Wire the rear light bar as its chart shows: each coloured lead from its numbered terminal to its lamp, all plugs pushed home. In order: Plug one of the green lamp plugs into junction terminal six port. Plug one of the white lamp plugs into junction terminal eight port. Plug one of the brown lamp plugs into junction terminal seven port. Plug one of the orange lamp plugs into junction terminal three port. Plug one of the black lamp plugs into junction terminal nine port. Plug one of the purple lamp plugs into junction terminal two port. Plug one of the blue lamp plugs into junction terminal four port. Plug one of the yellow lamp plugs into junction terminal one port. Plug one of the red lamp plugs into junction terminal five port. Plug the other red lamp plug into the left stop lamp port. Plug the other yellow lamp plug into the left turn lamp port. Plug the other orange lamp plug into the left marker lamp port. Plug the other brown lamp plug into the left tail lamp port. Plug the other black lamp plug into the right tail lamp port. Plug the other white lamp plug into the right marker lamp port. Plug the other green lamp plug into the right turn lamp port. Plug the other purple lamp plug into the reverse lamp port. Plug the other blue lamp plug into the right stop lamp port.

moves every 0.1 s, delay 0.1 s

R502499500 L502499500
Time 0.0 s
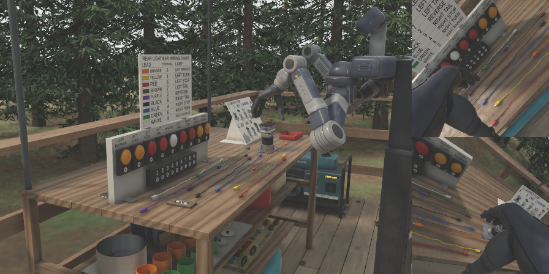C512 R598547731500600500427500568096t515488623i521606624m504606625r487607622l472604602e653546669 L564559643501600500573500432096t515512623i521394624m504394625r487393622l472396602e605568583

Lm500502500
Li498500500m500519499r500511501l500502501
Li496500500m500544485r500542494l502524507
Li495500500m502556462r502564467l506554496
Lm502543456r503553448l507562468
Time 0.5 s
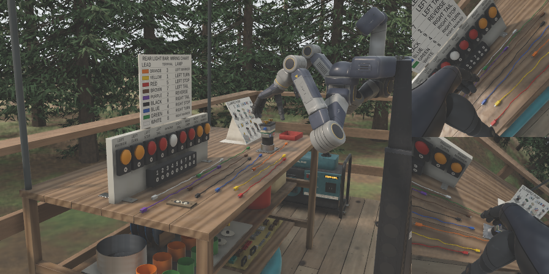C512 R598546731500600500427500568096t515488623i521606624m504606625r487607622l472604602e653546669 L564559643501600500573500432077t515512623i517395624m505446601r488448604l476435606e605568583

Li498500500m502519468r502525453l504539454
Lm501505486r501504475l501512464
Lm500501494l501500483
Lm500500495r500499497l501500495
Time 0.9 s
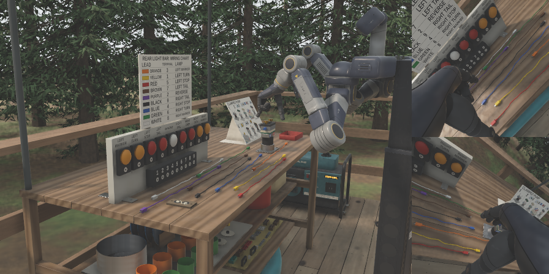C512 R598546731500600500427500568096t515488623i521606624m504606625r487607622l472604602e653546669 L564559643501600500573500432072t515512623i516395624m506457578r490460568l478461563e605568583

Ll501500497
R502499502 Lr500500499
R501498505501499501500 Ll500500499
R501497508e495503506
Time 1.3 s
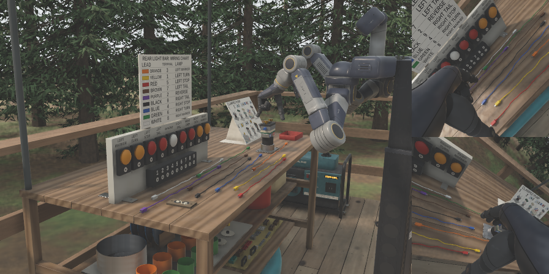C512 R598546732500600501426499568096t515488623i521606624m504606625r487607622l472604602e653546669 L564559643501600500573500432072t515512623i516395624m506456574r490460566l479461560e605568583

R502496511502499501500e492505510
R502494514502498502500e491504511
R502493517503498502500e490504513
R502492520504497502500e488505517
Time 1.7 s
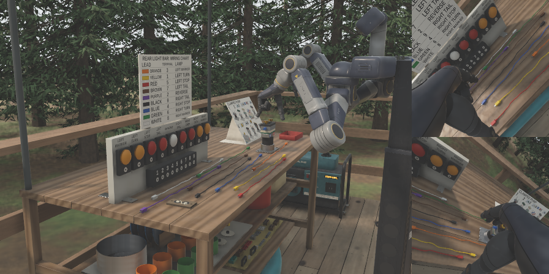C512 R598544738498600504425496566096t515488623i521606624m504606625r487607622l472604602e649548674 L564559643501600500573500432072t515512623i516395624m506456574r490460566l479461560e605568583

R503492523505497502500e487506520
R504491525505497502500e486507523
R505489527506496502500e485508527
R506488530508495501500e485508530
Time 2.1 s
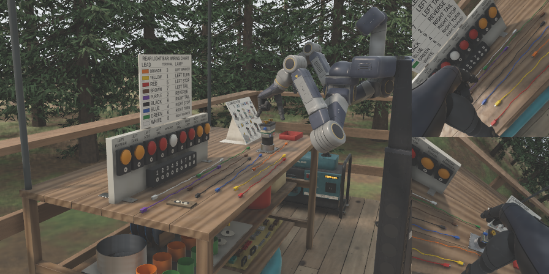C512 R599539751494599513421487560096t515488623i521606624m504606625r487607622l472604602e643551685 L564559643501600500573500432072t515512623i516395624m506456574r490460566l479461560e605568583

R508488532510495501500e487508531
R510488533511494500500e488509533
R511487533512493500500e489509537
R513487534513493499500e491510541
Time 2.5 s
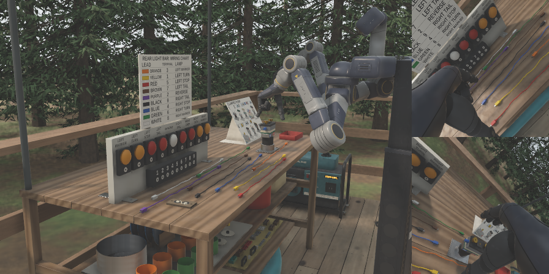C512 R602535764493596528417479551096t515488623i521606624m504606625r487607622l472604602e637554699 L564559643501600500573500432072t515512623i516395624m506456574r490460566l479461560e605568583

R515487535514493497500e493510543
R517488536516493495500e496511545
R519488535517492494500e500512548
R520489534518491492500e504512550
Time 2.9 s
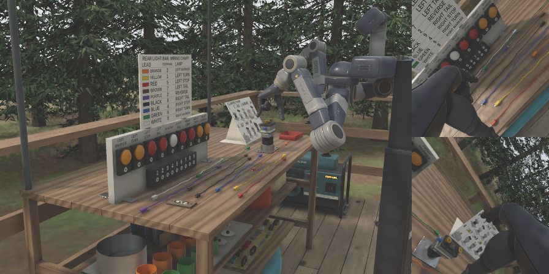C512 R610528782496585552409475533096t515488623i521606624m504606625r487607622l472604602e636559720 L564559643501600500573500432072t515512623i516395624m506456574r490460566l479461560e605568583

R522491533519491490500e508512549
R524493532519490488500e512512550
R525494530519490486500e516511549
R526497529520490483500e521512548
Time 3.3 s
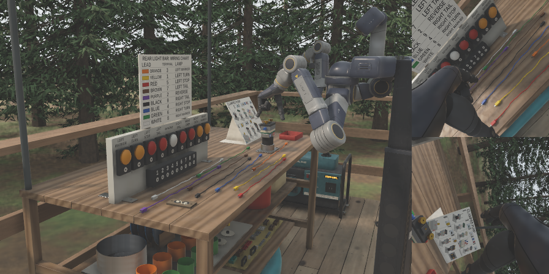C512 R620525796502567574402488513096t515488623i521606624m504606625r487607622l472604602e641564741 L564559643501600500573500432072t515512623i516395624m506456574r490460566l479461560e606568583

R526499527519489481500e525512547
R525502526518489480500e530511546
R524503525517489480500e533510542
R522505524515488480500e537509540
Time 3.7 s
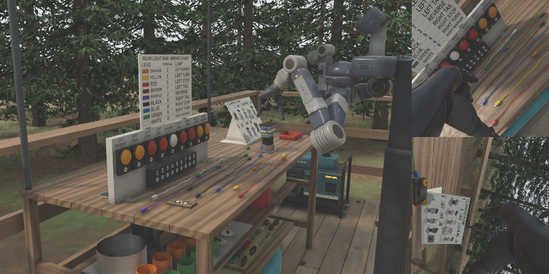C512 R630525808505543590402518497096t515488623i521606624m504606625r487607622l472604602e654569761 L564559643501600500573500432072t515512623i516395624m506456574r490460566l479461560e606568583

R519507523512487481500e540506538
R517509522509487482500e542505534
R515511522507487484500e544503530
R513514521504487486500e546502527
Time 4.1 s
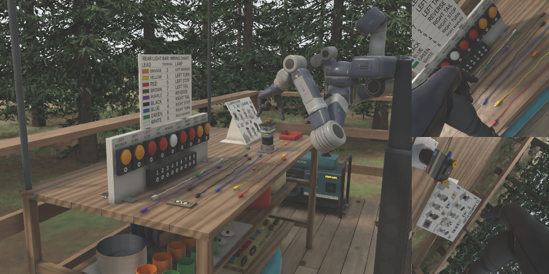C512 R636528817498531595411542484096t515488623i521606624m504606625r487607622l472604602e672571776 L564559643501600500573500432072t515512623i516395624m506456574r490460566l479461560e606568583

R514517520501488488500e548501523
R516519518498488490500e549500519
R518523516495488491500e550500514
R521525513494489492500e550500510
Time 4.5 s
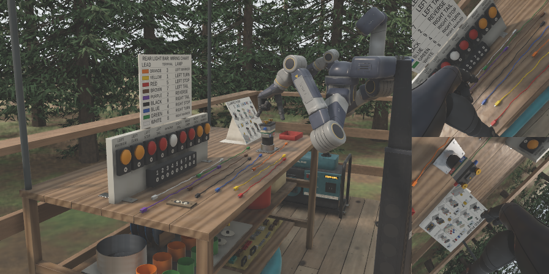C512 R642537825486534593423556468096t515488623i521606624m504606625r487607622l472604602e694571785 L564559643501600500573500432072t515512623i516395624m506456574r490460566l479461560e606568583

R524525510492490494500e549500506
R526526507491490495500e548500502
R527525505490491497500e547499498
R528525502488493499500e545499494
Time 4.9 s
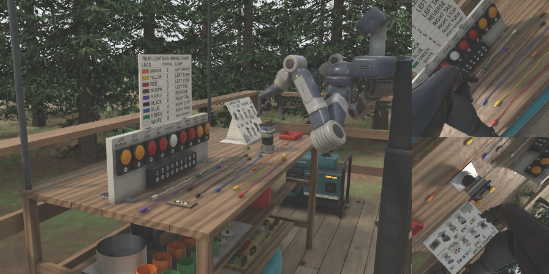C512 R653550828475549584434555449096t515488623i521606624m504606625r487607622l472604602e715572785 L564559643501600500573500432072t515512623i516395624m506456574r490460566l479461560e605568583

R529523499488494500500e543499491
R529521496488494501500e540499489
R529518495488495503500e537499487
R528516493488497504500e535499485
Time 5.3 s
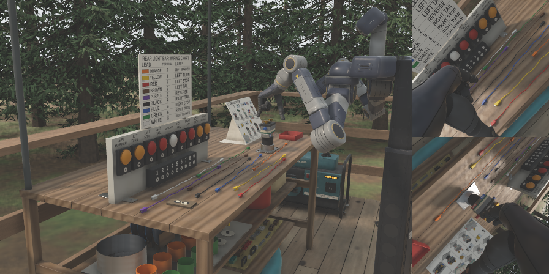C512 R664559827469561573438545436096t515488623i521606624m504606625r487607622l472604602e733572780 L564559643501600500573500432072t515512623i516395624m506456574r490460566l479461560e606568583

R526514492488498505500e532499484
R525511492489498506500e529499484
R523509492490499507500e527499483
R522507492490499507500e524499483
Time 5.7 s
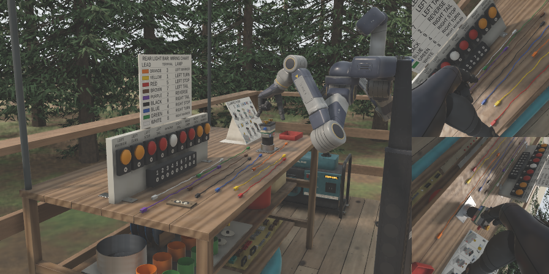C512 R674565823461569561436528428096t515488623i521606624m504606625r487607622l472604602e747572773 L564559643501600500573500432072t515512623i516395624m506456574r490460566l479461560e605568583

R520505492491500507500e520499484
R518503492492501506500e518499484
R516502492493501506500e516499485
R515501493494501506500e514499486
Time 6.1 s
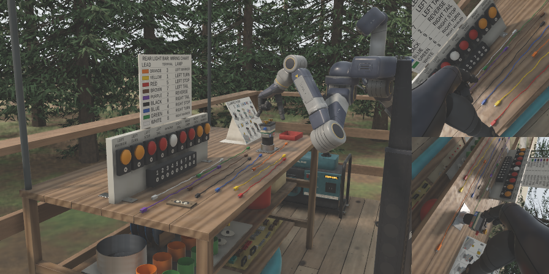C512 R682567819454571553433512426096t515488623i521606624m504606625r487607622l472604602e755571766 L564559643501600500573500432072t515512623i516395624m506456574r490460566l479461560e605568583

R513501495495501506500e511500488
R511500496496501505500e509500490
R509500496497501504500e507500491
R507499497498500503500e505499494
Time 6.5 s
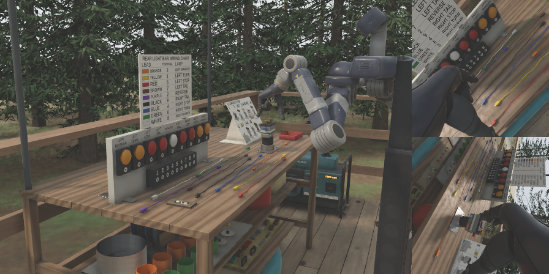C512 R686567817449571549432502427096t515488623i521606624m504606625r487607622l472604602e759571761 L564559643501600500573500432072t515512623i516395624m506456574r490460566l479461560e605568583

R504500497e503499496
R502500498499500500500
hold
hold
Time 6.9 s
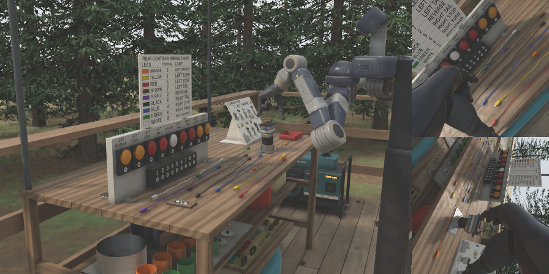C512 R687567817449571548432500427096t515488623i521606624m504606625r487607622l472604602e760571760 L564559643501600500573500432072t515512623i516395624m506456574r490460566l479461560e605568583

hold
hold
R501499499
R502499499
hold
R501499499
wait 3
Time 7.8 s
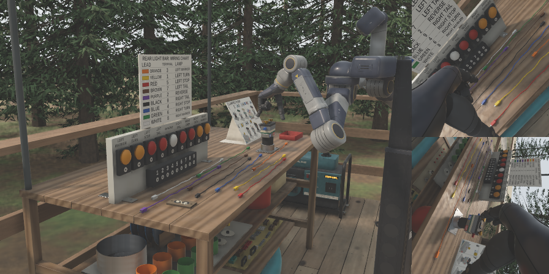C512 R687567817449571548432500427096t515488623i521606624m504606625r487607622l472604602e760571760 L564559643501600500573500432072t515512623i516395624m506456574r490460566l479461560e605568583

L500501499
L501504499501500499500
L501507498501500498500
L501510498501500497500
L501513498502500496500e510508500
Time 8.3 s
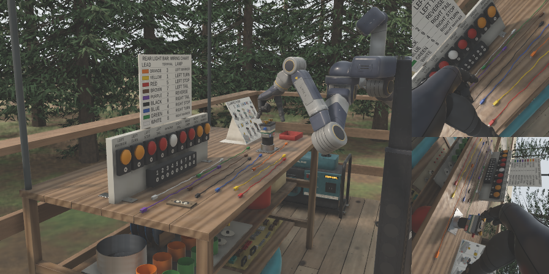C512 R688567817449571548432500427096t515488623i521606624m504606625r487607622l472604602e760571760 L565562643503600501573498432072t515512623i516395624m506456574r490460566l479461560e607571584

L501516498503499495500e513510500
L502519498504499495500e514512503
L503522499504500494500e516516504
L505525500505500493500e518517506
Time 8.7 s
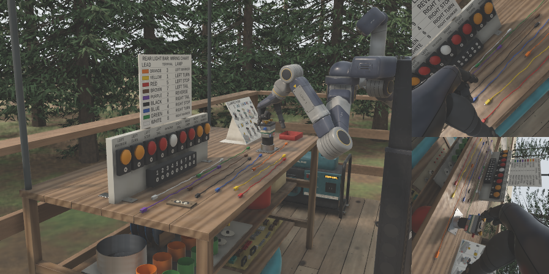C512 R688567817449571548432500427096t515488623i521606624m504606625r487607622l472604602e760571760 L565570643512599507573496432072t515512623i516395624m506456574r490460566l479461560e613576585

L506527502505500493500e520519508
L506528504506500493500e521520510
L507530507508501493500e522521512
L509532510509501493500e524521514
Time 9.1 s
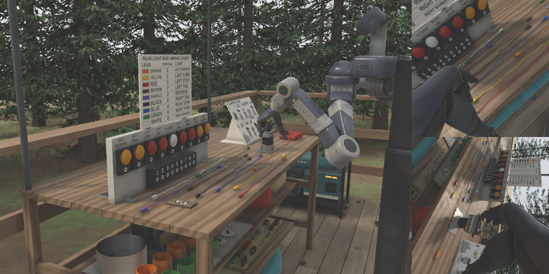C512 R688567817449571548432500427096t515488623i521606624m504606625r487607622l472604602e760571760 L568583645523596516572494431072t515512623i516395624m506456574r490460566l479461560e623585589

L510531514509501493500e523522518
L511530518510502494500e523522522
L511530523512502494500e523522525
L511528528513502495500e522522528
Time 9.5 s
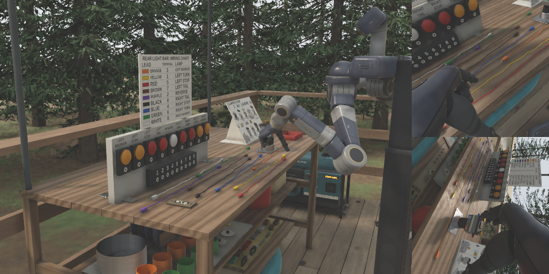C512 R688567817449571548432500427096t515488623i521606624m504606625r487607622l472604602e760571760 L574598656534588532570499428072t515512623i516395624m506456574r490460566l479461560e633595599

L511524533513503497500e520521531
L510519539514503498500e518520535
L508514544516503500500e515518539
L505507549516504502500e512517542
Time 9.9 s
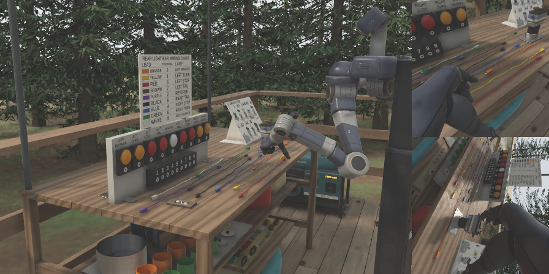C512 R688567817449571548432500427096t515488623i521606624m504606625r487607622l472604602e760571760 L578605672538580547567512427072t515512623i516395624m506456574r490460566l479461560e641604614

L503500552516504504500e507514544
L500493555516504505500e503512546
L498486557516504507500e498510547
L497481557515504507500e493507545
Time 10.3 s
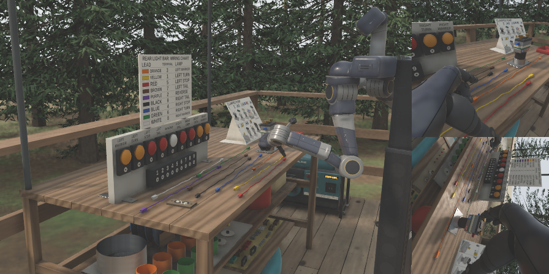C512 R688567817449571548432500427096t515488623i521606624m504606625r487607622l472604602e760571760 L578602697536569563560534428072t515512623i516395624m506456574r490460566l479461560e642609634

L497478554511505507500e489504541
L500479551507506505500
L505483547503507503500
L510488543499508501500e484498525
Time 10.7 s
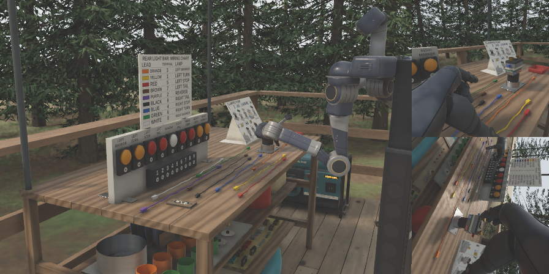C512 R688567817449571548432500427096t515488623i521606624m504606625r487607622l472604602e760571760 L578594721537564567550547427072t515512623i516395624m506456574r490460566l479461560e636610651

L512494538494509500500e482497519
L513499534490508499500e481496517
L514501531488507500500e481496515
L513503526487506501500e480496513
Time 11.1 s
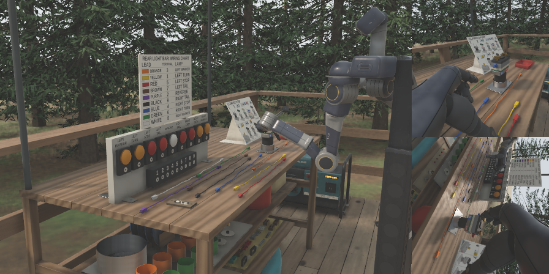C512 R688567817449571548432500427096t515488623i521606624m504606625r487607622l472604602e760571760 L585593738546573550539534415072t515512623i516394624m506456574r490460566l479461560e628608659

L511504522486505503500e479495512
L508504519485503504500e477493511
L504505516484502506500e476492510
R500499498 L500506512484500508500e476491508
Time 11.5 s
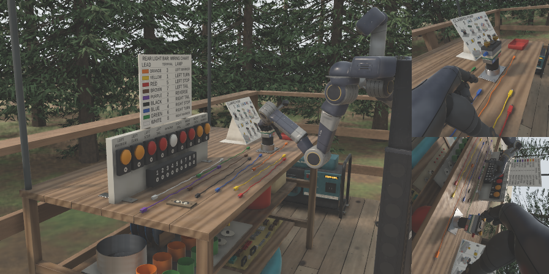C512 R688567817449571548432500427096t515488623i521606624m504606625r487607622l472604602e760571760 L587596745543584532534518408072t515512623i516394624m506456574r490460566l479461560e618605664

L497507508484498509500e476491506
L493508505484497510500e476491505
L489508502484496511500e476490504
L486507500485495512500e476489503
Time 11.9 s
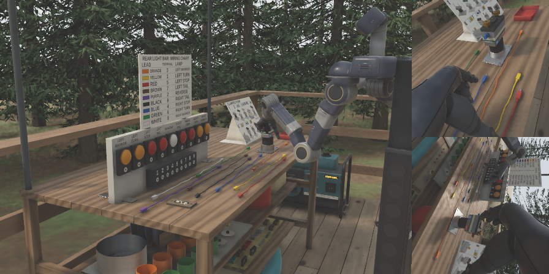C512 R688567817449571548432500427096t515488623i521606624m504606625r487607622l472604602e760571760 L584600747529595511537499407072t515512623i516394624m506456574r490460566l479461560e608601666

L484507497486494513500e477489501
L481506494486493514500e477489500
L479505492487492515500e478488499
L478504491488492515500e479488498
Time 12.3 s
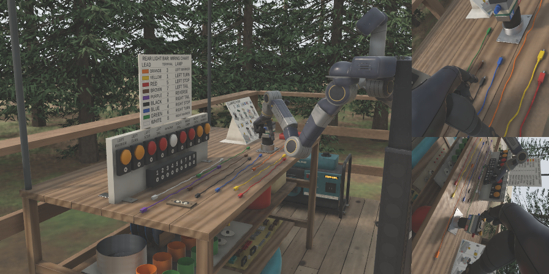C512 R688567817449571548432500427096t515488623i521606624m504606625r487607622l472604602e760571760 L574603744506599490549488414072t515512623i516394624m506456574r490460566l479461560e598596666

L477503489489492514500e481488497
L477502488490492514500e482488496
L477500487491492514500e483488496
L477499487492492514500e484489496
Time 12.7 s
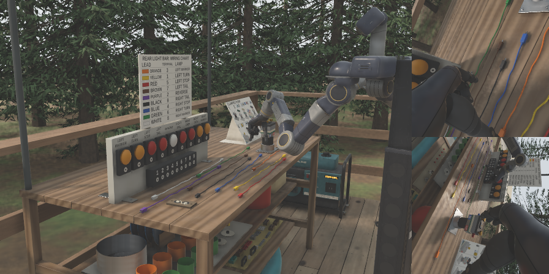C512 R688567817449571548432500427096t515488623i521606624m504606625r487607622l472604602e760571760 L564604740489596476560487421072t515512623i516394624m506456574r490460566l479461560e590591665

L478498487493493513500e485489496
L480498487493494513500e487490496
L482497488494494512500e489490496
L483497488495495510500e490491496
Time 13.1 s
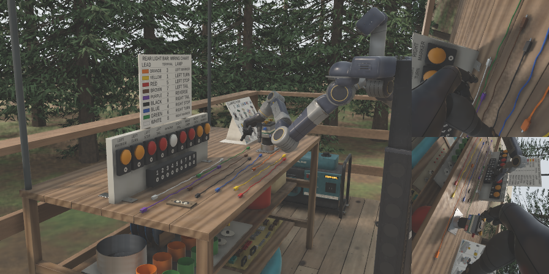C512 R688567817449571548432500427096t515488623i521606624m504606625r487607622l472604602e760571760 L554603734474590464570492429072t515512623i516394624m506456574r490460566l479461560e584587663

L485497489496496509500e491492496
L487497490496496508500e492493497
L489497491497496507500e494494498
L492498493498497506500e495496498
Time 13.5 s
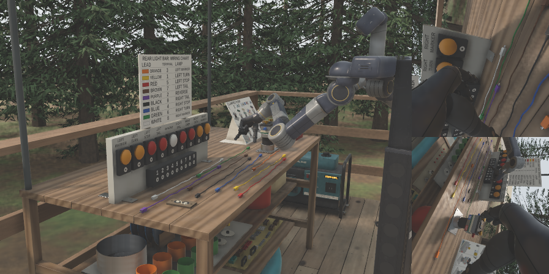C512 R688567817449571548432500427096t515488623i521606624m504606625r487607622l472604602e760571760 L548602730466584457575497434072t515512623i516394624m506456574r490460566l479461560e581584661

L494498494498498505500e496497498
L495498495499499503500
hold
L500499499
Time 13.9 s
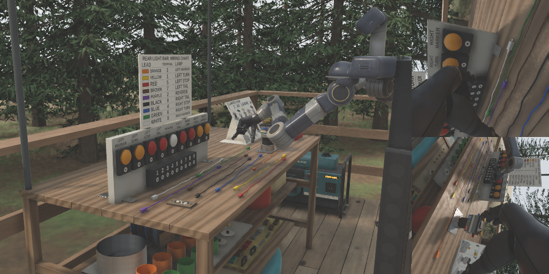C512 R688567817449571548432500427096t515488623i521606624m504606625r487607622l472604602e760571760 L546601729462581455576500435072t515512623i516394624m506456574r490460566l479461560e580583660

hold
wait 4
L500499497
hold
hold
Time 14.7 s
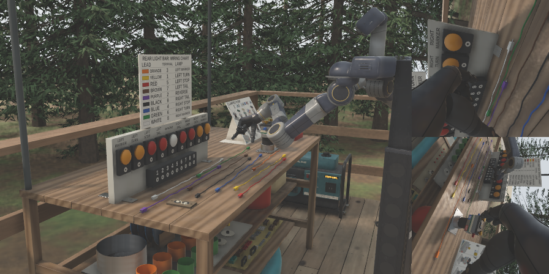C512 R688567817449571548432500427096t515488623i521606624m504606625r487607622l472604602e760571760 L546601728462581455576500435072t515512623i516394624m506456574r490460566l479461560e580583660

hold
B502501503
B510507515
B521516532
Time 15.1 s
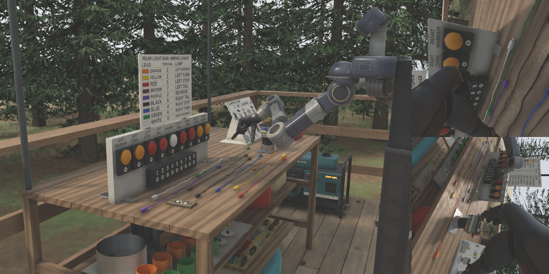C512 R682567817447571546434500425096t515488623i521606624m504606625r487607622l472604602e756571761 L542600724463581454578500438072t515512623i516394624m506456574r490460566l479461560e578583659

B531525548
B538530557
B540532560
L500500498500500500500 B536529556
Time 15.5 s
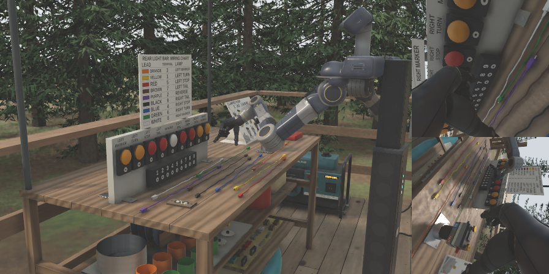C512 R632567815440571537448500415096t515488623i521606624m504606625r487607622l472604602e721571773 L511602700473581449588499452072t515512623i516394624m506456574r490460566l479461560e561583642

B528523545
B518514528
hold
hold
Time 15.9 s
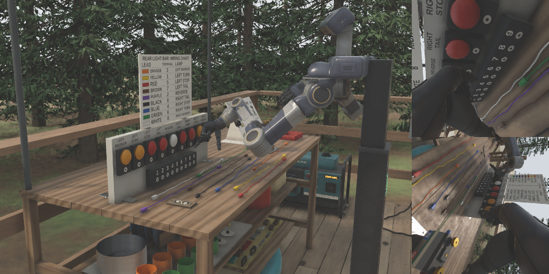C512 R615566811438571533454501411096t515488623i521606624m504606625r487607622l472604602e701571776 L502601687476581447591500458072t515512623i516394624m506456574r490460566l479461560e554583631

hold
R500501501500500501500
L496502499
hold
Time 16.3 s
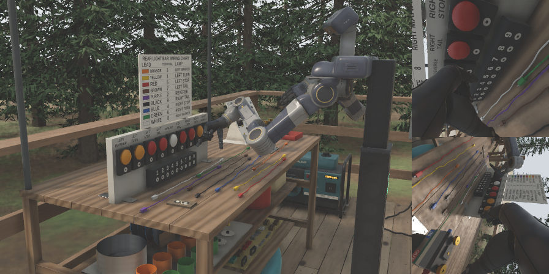C512 R616567812437571533454500411096t515488623i521606624m504606625r487607622l472604602e701571776 L503601688476581447591500458072t515512623i516394624m506456574r490460566l479461560e554583632

hold
hold
hold
R501499499
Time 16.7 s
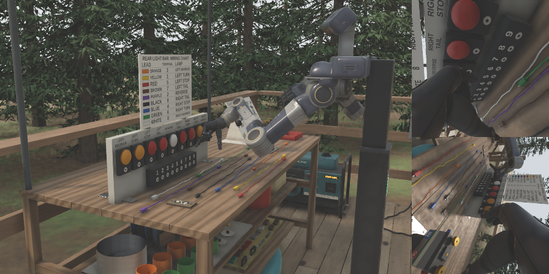C512 R616567812437571533454500411096t515488623i521606624m504606625r487607622l472604602e701571776 L503601688476581447591500458072t515512623i516394624m506456574r490460566l479461560e554583632

L498503500t500495501i500505501
L494511502t500488501i500511501
L489520505500501500500i500512501
L485530509500502500500t500487500i500514500
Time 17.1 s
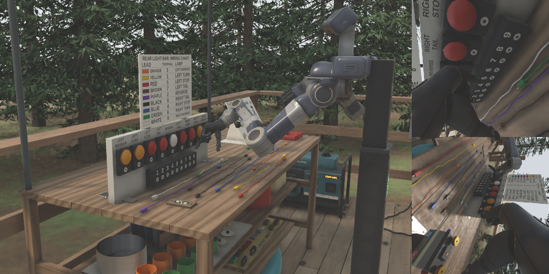C512 R616567812437571533454500411096t515488623i521606624m504606625r487607622l472604602e701571776 L500606690476581447591500458057t515502624i516405625m506456574r490460566l479461560e554584633

L483535511500503500500t500487500i500513500
L484531509t500486500i500513500
L488522506501502501500t500486500i500513500
L495511502501501501500t500488500i500512500
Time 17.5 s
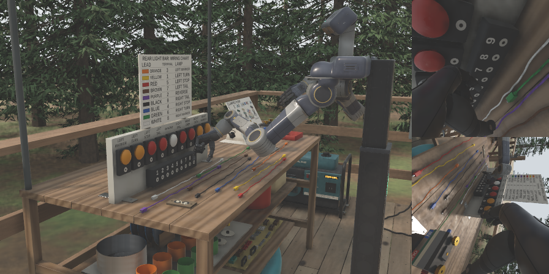C512 R616567812437571533454500411096t515488623i521606624m504606625r487607622l472604602e701571776 L493619694474581447589500455030t515485624i516423625m506456574r490460566l479461560e556585636

R501499498 Lt500490500i500512500
Lt500492500i500504500
Lt500493500i499504500
Lt500498500i499503500
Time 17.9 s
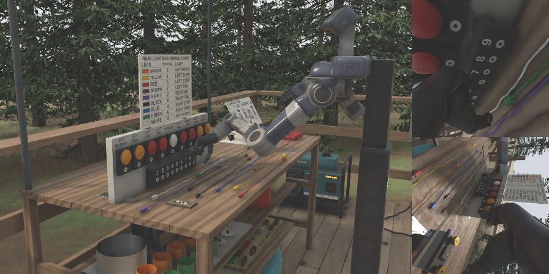C512 R616567812437571533454500411096t515488623i521606624m504606625r487607622l472604602e701571776 L493619694474581448589500455018t515476624i516430625m506456574r490460566l479461560e556585636

Lt500497500
Lt500494499i501507499m500500499r500500499l500500499
L500503499498500501500t500496500i500504500m500500501r500499500
L501512500492501504500t500501500i500501500m500500501
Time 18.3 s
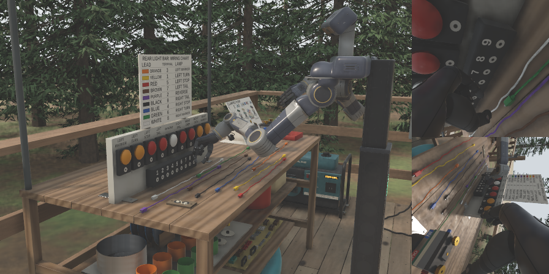C512 R616567812437571533454500411096t515488623i521606624m504606625r487607622l472604602e701571776 L493620695473580447589500455010t515471624i516436625m506457574r490460566l478461559e556585636

L501520500487502507500t500497499i500504499m500500499r500500499
L501522500486502508500t500501500i500501500m500500499r500501500e501499514
L501522500488501507500t500494499i500505499r500500499e501498514
L501521500492501505500t501491498i501509498m500500497r500500497l501500497
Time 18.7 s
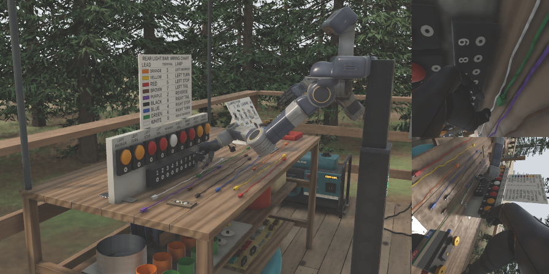C512 R616567812437571533454500411096t515488623i521606624m504606625r487607622l472604602e701571776 L493629695464565433588500453008t515470624i516438625m506457573r490460566l478461559e557585641

L501520499496501502500t500501501i500498501m500500501r500500501l501500501
L501516498t500499500i500501500m500500501r500500501l500500501
L501511498500500500500t499504502i499494502l500500502
L501505499m500500501
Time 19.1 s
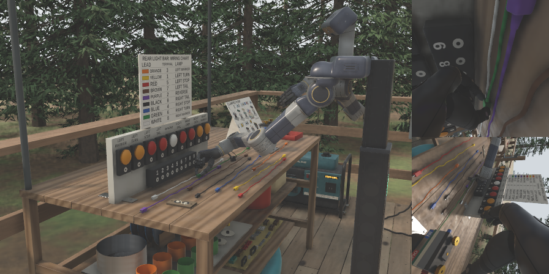C512 R616567812437571533454500411096t515488623i521606624m504606625r487607622l472604602e701571776 L493636694462562431588500453005t515468624i516440625m506457574r490460566l479461559e558586644

hold
hold
Lt500494499i500504500
hold
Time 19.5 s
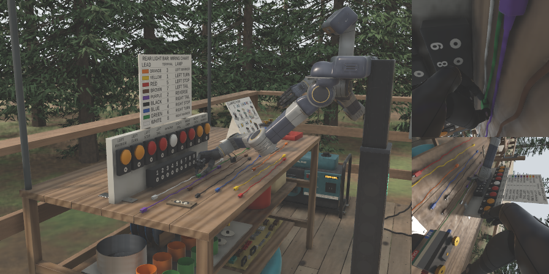C512 R616567812437571533454500411096t515488623i521606624m504606625r487607622l472604602e701571776 L493636695462562431588500452004t515467624i515440626m506457574r490460566l479461560e558586644

Lt500494500i501505500
Lt500498499i500503499
Lt501492498i502509497m500500499r500500499l500500499
Lt501486495i502515495m500500497r500500497l501500497
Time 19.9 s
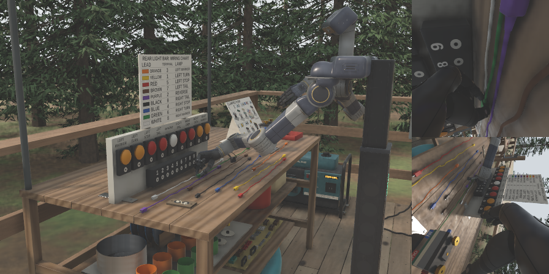C512 R616567812437571533454500411096t515488623i521606624m504606625r487607622l472604602e701571776 L493636695462562431588500452002t515465624i516441626m506457574r490460566l479461559e558586644

Lt502484495i503517494
Lm500500497r500500497
L501500498500500500500m500500497r500500497l501500497
Lm500500497
Lm500500497r500500497
